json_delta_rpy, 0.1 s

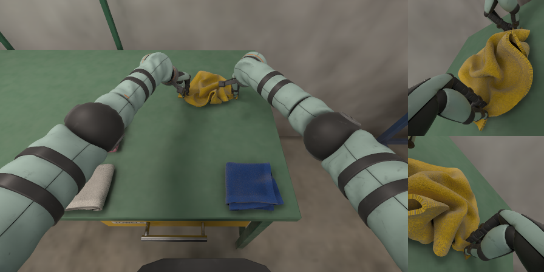R 728 -116 835, 1 0 -100, 100 1 1, 0, tips 12 30 105, 18 42 106, 2 40 106. L 728 72 836, 5 -2 -100, -86 50 -6, 0, tips 12 -30 106, 19 -43 106, 3 -41 106. Base. Head 0 45. Camera 149 0 1342, 60 0 -80, 0 -100 0

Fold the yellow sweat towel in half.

{"right": {"position": {"x": 0.3, "y": -1.0, "z": 2.8}, "rotation": {"roll": 0.0, "pitch": -0.5, "yaw": 1.0}}, "left": {"position": {"x": 0.1, "y": 3.0, "z": 1.8}, "rotation": {"roll": 0.0, "pitch": -0.5, "yaw": -0.5}}}
